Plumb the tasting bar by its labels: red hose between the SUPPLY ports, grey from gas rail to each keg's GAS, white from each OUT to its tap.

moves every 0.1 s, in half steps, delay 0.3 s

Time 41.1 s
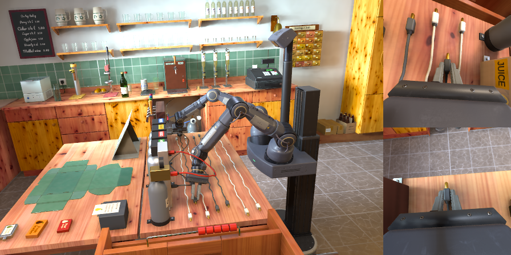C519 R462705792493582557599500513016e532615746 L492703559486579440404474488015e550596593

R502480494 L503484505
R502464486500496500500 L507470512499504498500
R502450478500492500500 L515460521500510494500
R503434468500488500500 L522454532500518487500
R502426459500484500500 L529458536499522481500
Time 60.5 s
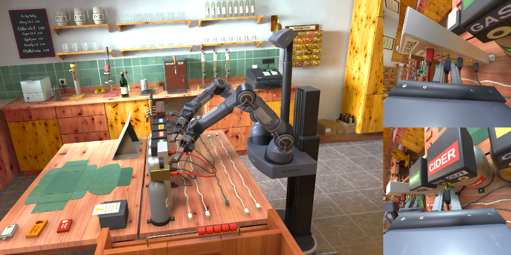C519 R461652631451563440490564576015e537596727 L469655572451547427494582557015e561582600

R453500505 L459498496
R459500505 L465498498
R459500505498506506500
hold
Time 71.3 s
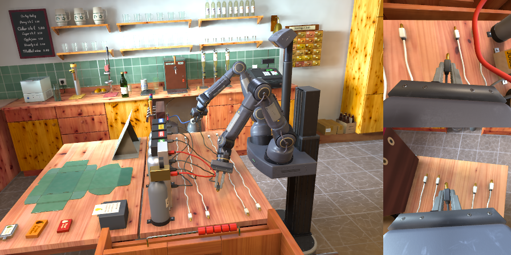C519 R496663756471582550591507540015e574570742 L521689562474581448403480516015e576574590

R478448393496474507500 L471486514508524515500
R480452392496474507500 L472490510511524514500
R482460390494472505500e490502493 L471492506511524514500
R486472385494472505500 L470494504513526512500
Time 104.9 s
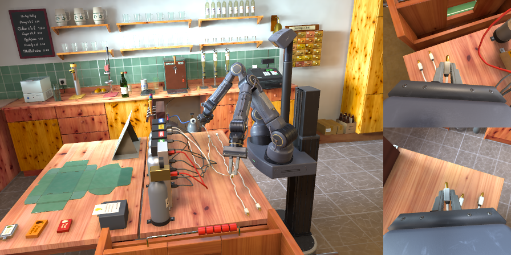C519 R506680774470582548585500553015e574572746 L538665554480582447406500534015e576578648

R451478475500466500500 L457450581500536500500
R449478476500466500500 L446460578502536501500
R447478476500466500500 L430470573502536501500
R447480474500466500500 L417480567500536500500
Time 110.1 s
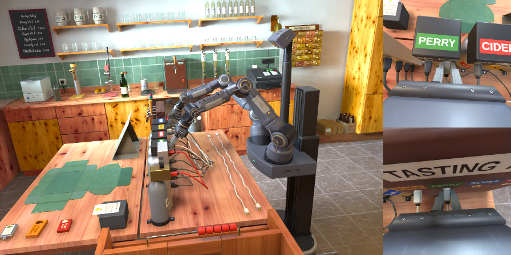C519 R445668750444583494488499599015e553595759 L461652611444583494489500599015e565582641

hold
hold
hold
R504498499498500499510 L502498499500500500510
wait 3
R502496499
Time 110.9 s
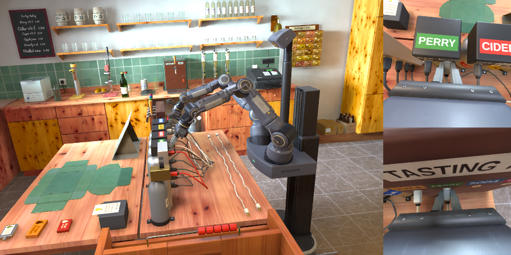C519 R445668750444582493488500599015e553595760 L461652611444583494489500599015e565582641

R505492497 L507494498
R509486498 L514488496
R518478501 L528476498500498500500
R530470505500504500500 L540468499500496500500
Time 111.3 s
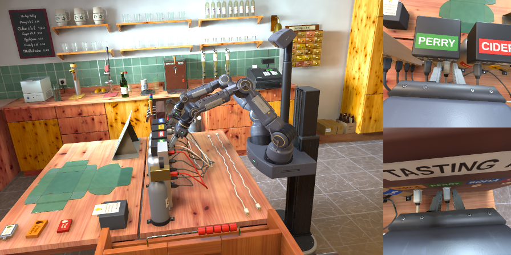C519 R445668750444583493488500599025e553595760 L461652611444583494489500599025e565582641

R546466507502512501500 L556466500500490500500
R561470512502518501500 L578470496499484502500
R573480515499524502500 L595480489501478502500e575474537
R581492522499532502500 L604490479499472502500
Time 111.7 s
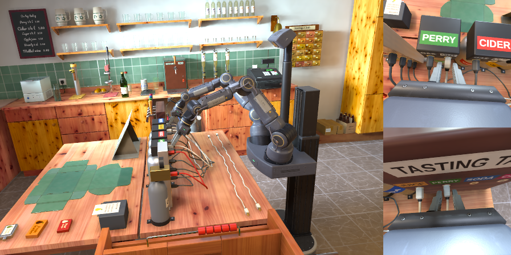C519 R448664751444583493489501599025e556592760 L465648611444583493487500599025e570579642

R581502522500536500500 L605498464500468500500
R575508520500536500500 L603504449500464500500
R567512520500534500500 L597508439500464500500
R563518521500536500500 L599510433498462499500
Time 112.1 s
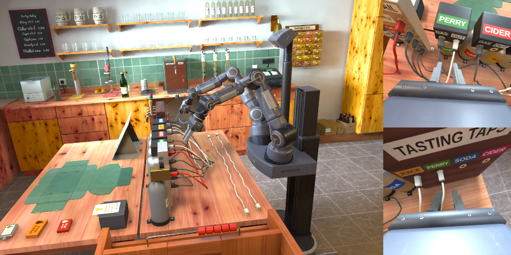C519 R462660754443582504507500600025e568580756 L484643609445582485473500596025e585573648

R561520520500536500500 L600510432501460498500e528514540
R559520520500536500500 L600510432501460498500e520518537
R559520520500538500500 L594514428500462500500e510516530
R561522520500538500500 L589518424498462499500e494514521
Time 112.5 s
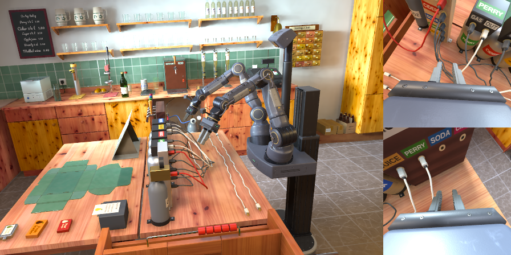C519 R477663759446582518532500595025e575573749 L505645598450582471449499586025e597572655

R559522520500536500500 L574528420499462498500e471512508
R559522520500536500500 L559540413501462498500e448510493
R559522518501536498500 L548548410500462500500e428510476
R560522516500536500500 L540554408500462500500
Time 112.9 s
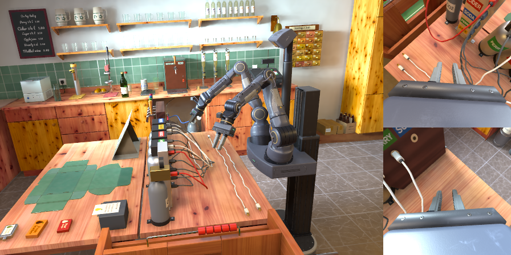C519 R489668764452582532556500583025e578570745 L524647583460582459427499569025e600575660

R558524517500536500500 L536556408500462500500
R554532516500538500500 L536560406500462500500
R548540514500538500500e474512503 L537564411498464499500
R544546513500536500500 L538570420498464499500
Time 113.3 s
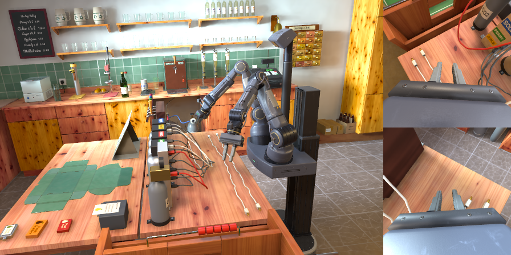C519 R501673768462582543575500566025e579569744 L534657565473582450411500546025e586577656

R540550512500536500500 L541578433500462500500
R539550509500536500500 L539586445500462500500
R537548509500534500500 L538588455500464500500
R531542509500530500500 L536578465499470502500
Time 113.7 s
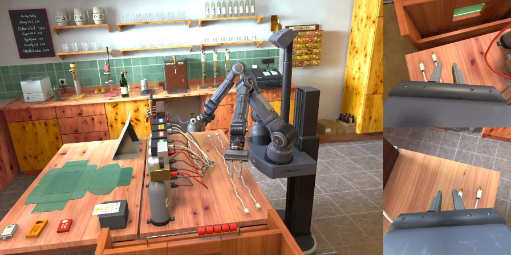C519 R511681771475582552590500543025e575571744 L542671546489582444402500520025e567582643

R525532507500522500500 L529560473499476502500
R518520503500514500500 L520540481500484500500
R510510501500508500500 L511518491502492501500
L505506497
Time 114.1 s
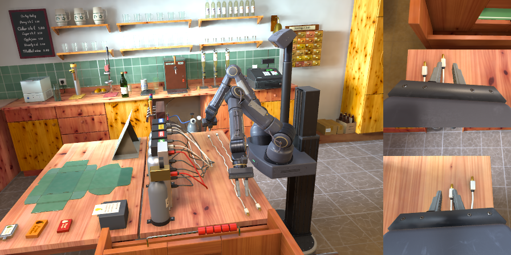C519 R519691773488582556598500520025e565575743 L549689536503582443400500495025e551593631

hold
hold
hold
hold
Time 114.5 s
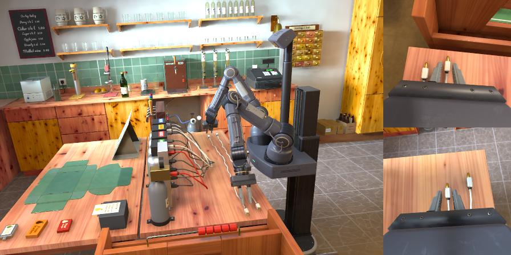C519 R521694774492582557599500513025e562577743 L552695534508582444401500487025e547597627

L502498501
R504500501 L501498502
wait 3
R501506502 L501508496
R503516505 L502518494
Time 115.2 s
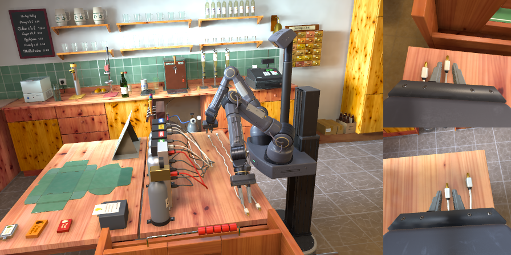C519 R521695774492582557599500513025e562577743 L552695534507582444401500487025e547597627

R502526507500502500500 L500526492498500499500
R502530509 L501530490
R500528506 L502528494
R502524501 L503524497
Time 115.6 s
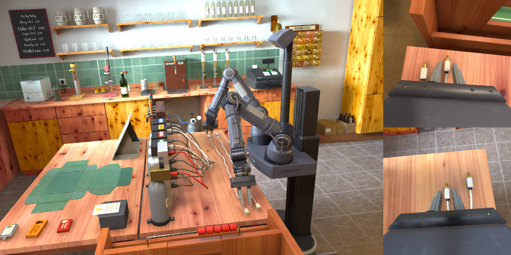C519 R521697775493582557599500513025e561578743 L552697533508582444401500487025e547597626

R502518499 L502518499
R502512501 L502514501
hold
L502502501
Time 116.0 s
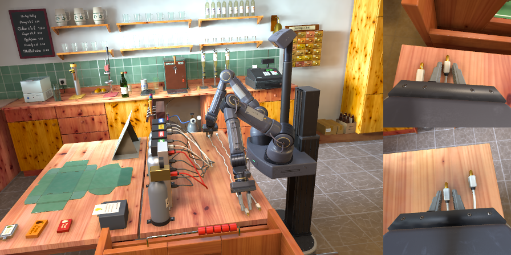C519 R521703776493582557599500512025e555582744 L552703532508582443401500487025e545599621

hold
hold
R501500498500500500475 L502498499500500500475
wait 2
L500500500
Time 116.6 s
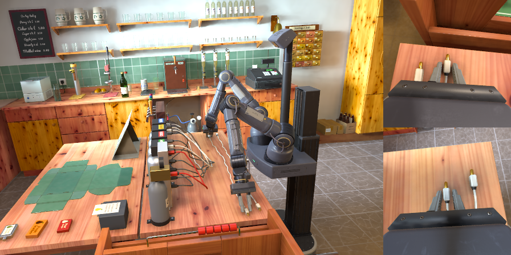C519 R521704776493582557599500512025e554583744 L552704532508582443401500487025e544600620

hold
hold
R502498499 L502498501
R502494499 L501492502
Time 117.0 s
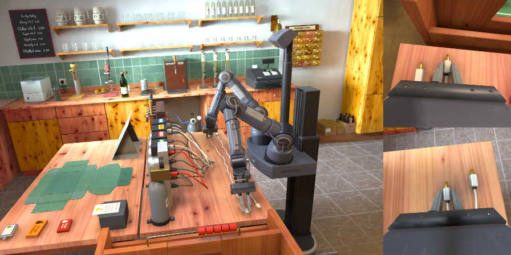C519 R521704776493582557599500512016e554583744 L552704532508582443401500487016e544600620

R503488497 L500482506
R502476494 L497462512501504502500
R500466494500498500500 L492442521501506502500
R494458492500494500500 L483424528499508502500e528480575
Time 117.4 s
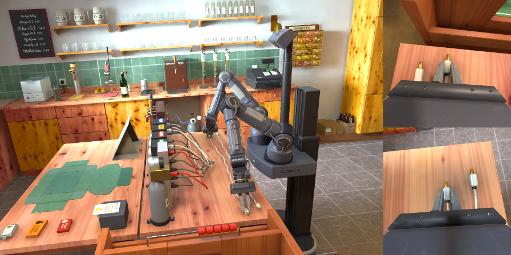C519 R521704776493582557599500512015e554583744 L551704532508582443401500487015e544600620

R487450494500488500500 L475410536499510504500e536480590
R480444498500484500500 L469404541500514506500e548474585
R475440501500480500500 L467404542500516506500e556472577
R472438502500478500500 L466412550500516506500
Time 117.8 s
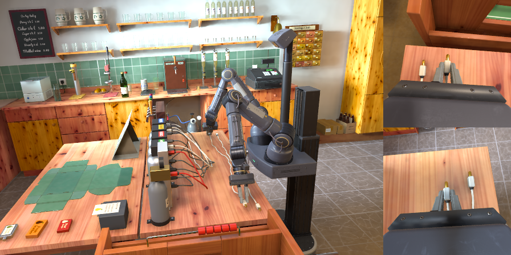C519 R520698774492582557599500514015e559579743 L549693536504582443400499491015e549595630

R470438502500478500500 L467418563500518506500
R470440502500478500500 L470426574500520508500
R470442502500478500500 L469436583502522509500
R469444499499476502500 L469438591503524509500
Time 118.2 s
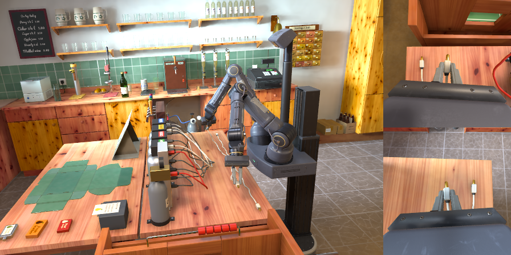C519 R515686774484582555596500528015e569573744 L542673546494582443400494502015e561589647

R469454499499476502500 L470440593502524509500
R467466499500478500500 L468446593502524509500
R466478496500478500500 L466452594503524509500e577504544
R464482494500476500500 L463462597505526510500e572506538
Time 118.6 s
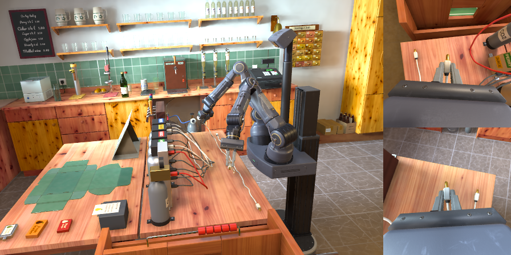C519 R508674775476582551590500543015e578570744 L535658564480582446402488518015e579585662

R466484494500476500500 L462472601505526510500
R466486494500478500500 L459484605506526508500
R467488492499478502500 L456490606506524508500
R467488492500476500500 L457492604506524508500
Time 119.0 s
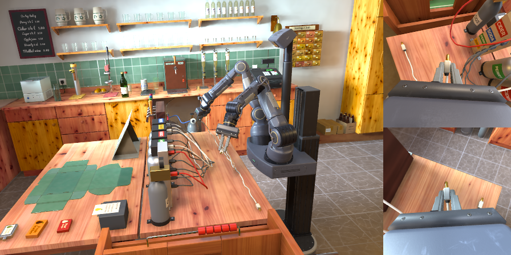C519 R501669774467582546582500558015e580569745 L528648584466581452408481534015e596586672

R465486492500476500500 L455492608506526508500
R467486492500478500500 L457492604506526508500e528510512
R467484492499478502500 L456492606508526509500e519522520
R468486495499478502500 L459492605508524509500e513524520
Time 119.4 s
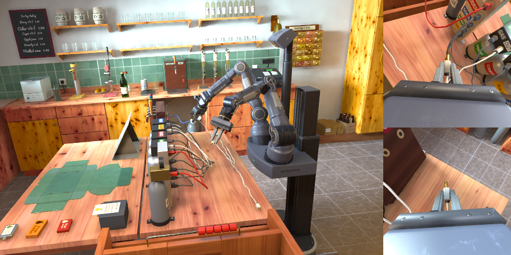C519 R493666773460582540571500571015e579570746 L518645607453580462417474550015e607588677

R466486494500476500500 L458492606506524508500e511516514
R467486492502476501500 L458492606506524508500e507506506
R467486492502478501500 L456494606508526509500e502492494
R469486493500478500500 L457494604508526507500e493486489
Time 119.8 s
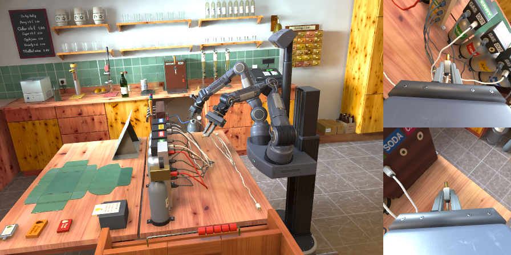C519 R486664772454582533558501581015e578571747 L509644630443578475429468563015e612592680

R469484493500478500500 L455494603508524507500e484492491
R467484492499476502500 L454496607509526505500e476498497
R467486492499476502500 L454498605509526505500
R467488492500476500500 L454498607509526505500
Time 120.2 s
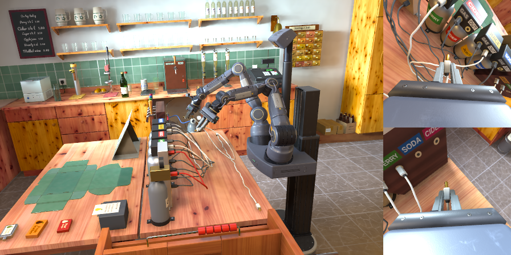C519 R478661771449582525544500590015e576573750 L499643653436576490443461573015e612591680

R467494492500478500500 L454498605511524505500
R466500494500478500500 L454498605511526505500e454510499
R464506495500476500500 L453498603509526505500
R463512497500476500500 L451502594509524505500
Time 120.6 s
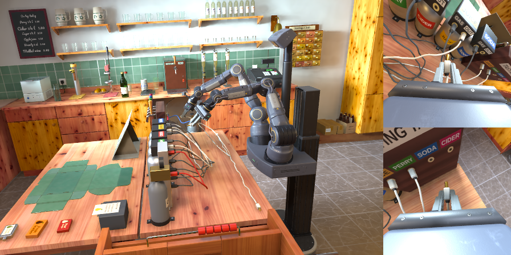C519 R471659770445582515528500596015e573576754 L489643676433574506458455579015e606592680

R463518499499478502500 L446506582509522505500
R463520499499478502500 L441518560509520505500
R463520499500478500500 L437526538508518502500e422526483
R467518499502480501500 L437530517508516502500e421528479
